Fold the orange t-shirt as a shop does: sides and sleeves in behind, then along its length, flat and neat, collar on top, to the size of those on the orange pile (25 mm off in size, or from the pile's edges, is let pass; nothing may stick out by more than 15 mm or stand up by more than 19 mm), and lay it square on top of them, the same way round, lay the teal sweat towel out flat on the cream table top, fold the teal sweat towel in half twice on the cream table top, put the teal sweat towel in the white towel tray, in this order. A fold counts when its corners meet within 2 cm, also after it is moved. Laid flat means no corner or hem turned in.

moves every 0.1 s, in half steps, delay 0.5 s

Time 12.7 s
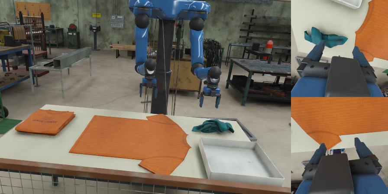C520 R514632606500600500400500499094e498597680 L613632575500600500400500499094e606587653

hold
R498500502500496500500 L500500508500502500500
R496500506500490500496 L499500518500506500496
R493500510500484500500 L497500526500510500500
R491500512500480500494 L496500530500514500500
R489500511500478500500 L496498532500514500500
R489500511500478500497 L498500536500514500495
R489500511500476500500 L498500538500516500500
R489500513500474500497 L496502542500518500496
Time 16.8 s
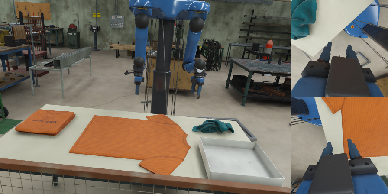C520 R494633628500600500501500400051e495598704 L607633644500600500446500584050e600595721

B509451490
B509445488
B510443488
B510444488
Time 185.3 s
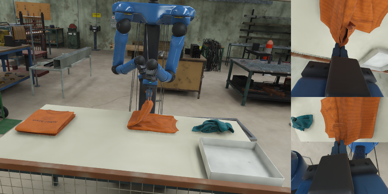C520 R518630634537590478408539503006e448608703 L514629582494597478600505497007e554606658

hold
hold
hold
hold
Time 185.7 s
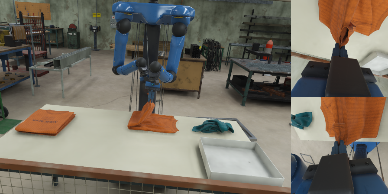C520 R521632634539590481408540503006e449608702 L517632582492598480600509500007e556606659

hold
R498500500 B500501500
R496500500 L496500500 B500502500
R494498502 L492500500 B500503500
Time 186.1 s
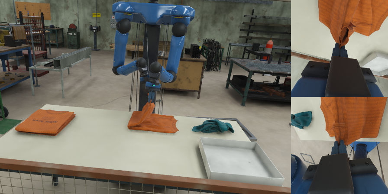C520 R521632634539590481408540503006e449608701 L517633582491598480600509500007e556606660

R492498502 L492498500 B500504500
R490500500 L490498502 B500506500
R488500500 L488500502 B500507500
R486500502 L486500500 B500508500
R484500503 L484498501 B500509500
R480500501 L480498501 B500510500
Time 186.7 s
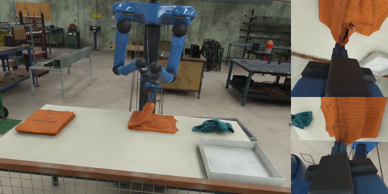C520 R521632634539590481408540503006e450608702 L517633582491598480600509500007e557606659

R478498501 L478500503 B500510500
R478498503 L476500503 B500511500
R476500503 L476500503 B500512500
R474500503 L474498501 B500514500
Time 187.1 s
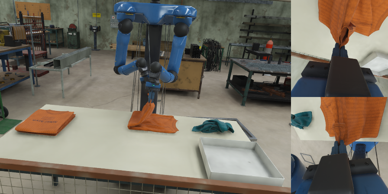C520 R521633634539590481408540503006e453607704 L517632582491598480600509500007e559606658

R474500503 L472498501 B500514500
R472500503 L472500503 B500515500
R470500503 L472500503 B500515500
R468500503 L470498503 B500516500
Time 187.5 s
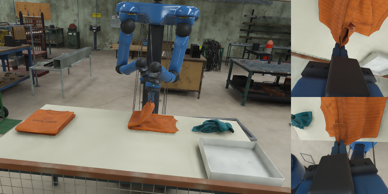C520 R520633634539590481408540503006e457607708 L517633582492598480600509500007e562605657

R468500503 L468500503 B500516500
R468498503 L466500503 B500516500
R468498503 L468498503 B500516500
R466500503 L468498503 B500517500
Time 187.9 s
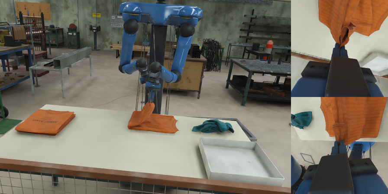C520 R521633634539590481408540503006e464605712 L517633582492598480600509500007e565604655

R466500503 L466500503 B500517500
R468500501 L468500501 B500517500
R468500503 L468498501 B500516500
R468500503 L468500503 B500516500
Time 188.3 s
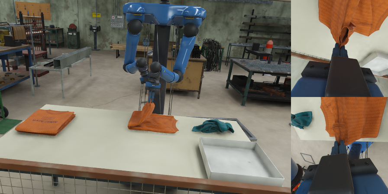C520 R521632634539590481408540503006e473604717 L517632582492598480600509500007e569603653

R468500503 L466500503 B500516500
R468500503 L468498503 B500516500
R470500503 L470498503 B500515500
R472500503 L472498501 B500515500
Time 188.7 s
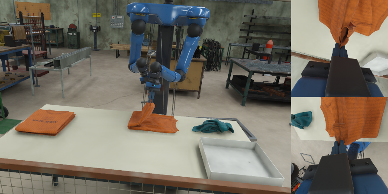C520 R521632634539590481408540503006e485603720 L517633582491598480600509500007e573601650

R474498503 L472500501 B500514500
R474498501 L472500503 B500514500
R474500501 L474498503 B500513500
R476500503 L478498503 B500512500
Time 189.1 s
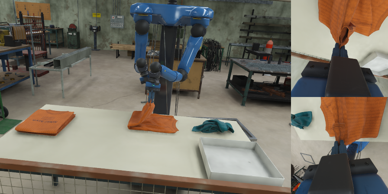C520 R521633634539590481408540503006e497602722 L517632582492598480600509500007e576599648

R478500503 L480500503 B500510500
R480500503 L480500501 B500510500
R482500501 L480500501 B500509500
R484500501 L484498501 B500508500
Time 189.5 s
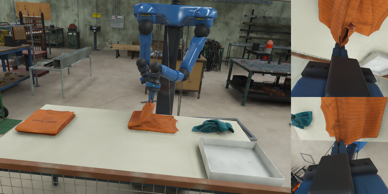C520 R521632634539590481408540503006e508602721 L517632582492598480600509500007e578597647

R488500500 L488500500 B500506500
R488500500 L488500502 B500506500
R490498502 L490498502 B500505500
R494498502 L492498500 B500503500
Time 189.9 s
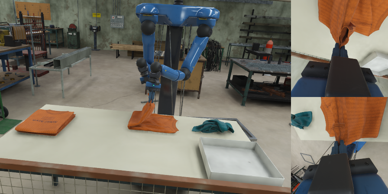C520 R521633634539590481408540503006e516603719 L517633582491598480600509500007e580596646

R498500500 B500502500
R498500500
hold
hold
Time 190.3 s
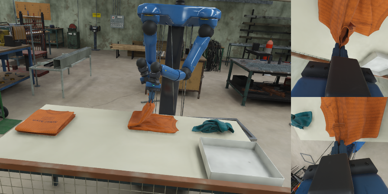C520 R521633634539590481408540503006e520603718 L518633582491598480600509500007e581595645

hold
hold
hold
hold
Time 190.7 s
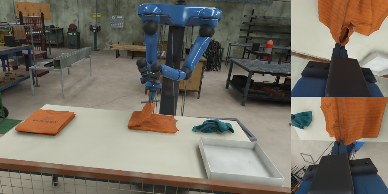C520 R521632634539590481408540503006e521603718 L518632582491598480600509500007e581595645

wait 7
R506506500500500502500 L506506500
R512512500502500504500 L510512500502502502500
R516516499502500506500 L514516500502504502500
R518518499500500506500 L516518499502504502500
R520520499502500506500 L520522497504504502500
R522522499504500508500 L522524497504504502500
R524526497502500508500 L522526499502506504500
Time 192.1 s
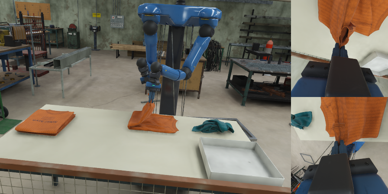C520 R522634634538591482408539503006e520603719 L518634582491598480600509500007e582595645

R524528497502500508500 L522528499502506504500
R524528499502500510500 L524530499504506502500
R526528499502500510500 L524530497504506504500
R526530499504502508500 L526530499504504504500
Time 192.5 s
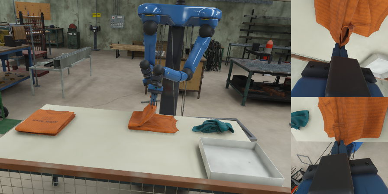C520 R525637634534593483406535504006e516602720 L522637582490598482599510498007e585597645

R526532499504502508500 L524532499504502504500
R526532499502500506500 L524532497504502506500
R526530499502498506500 L524532499504502506500
R524528499504500506500 L524528499504500506500
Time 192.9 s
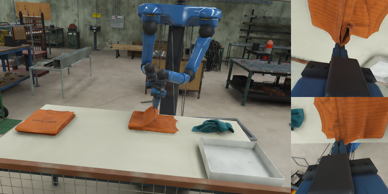C520 R531644633526595485404527505006e506603719 L527644581486598486599513493007e590600647

R524528499504500504500 L520528499504500506500
R522528499502500504500 L520528499504500504500
R520526499502500504500 L518526499504500504500
R518524499502500504500 L518522499502500504500
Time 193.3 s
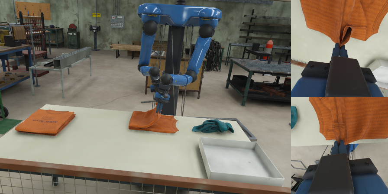C520 R537651633520597488402521506006e501604715 L533652581482598489598517491007e595601648

R516520499502500504500 L516520499502502504500
R514518500502500504500 L514518500502502504500
R512516500 L512514500502500504500
L506508500
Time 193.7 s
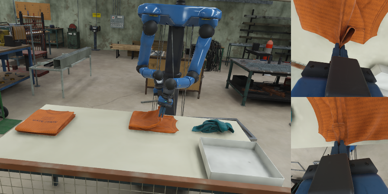C520 R542658633517598490402517507006e499605710 L537658581479597493598520492007e598602649

hold
hold
hold
hold
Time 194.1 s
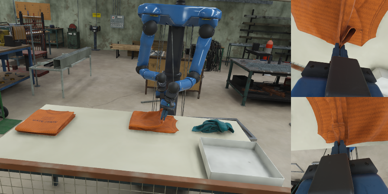C520 R546663632514599492401514507006e499606707 L541662581476597495597523492007e600603650

R504504500502500502500 L504502500
R508508500502500504500 L508506500502500502500
R510510500502500506500 L510510500
R512510500502500506500 L510512500502500504500
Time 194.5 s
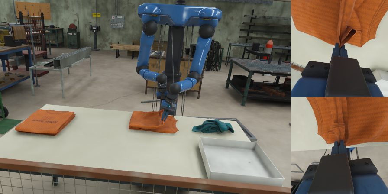C520 R546663632514599492401514507006e499606707 L541663581476597495597524492007e600603650

R514512500502500506500 L512514500
R512514502502500508500 L514514500500500504500
R514514502502500508500 L514514500502502504500
R514516500502500508500 L514516500502500504500
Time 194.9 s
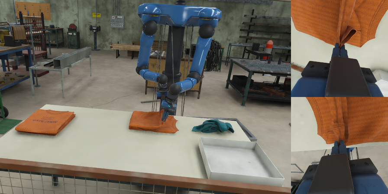C520 R547664632512599492401513507006e499606706 L542664581475597495597525492007e600603650

R514518500502500508500 L514518500502500504500
R516518499502500508500 L516518499502500504500
R514518502502500506500 L514516500502500504500
R514516500504500506500 L514516502
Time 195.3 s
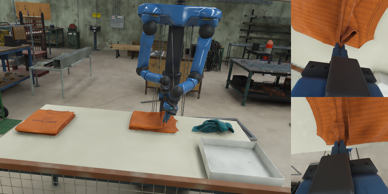C520 R550667632507600494400507507006e500608700 L545667580472596497596527492007e602604650

R514516500504500506500 L514516500502500500500
R514514500504500506500 L512516500504502500500
R510514502502500506500 L510514500
R510514500502500504500 L510514500502500500500
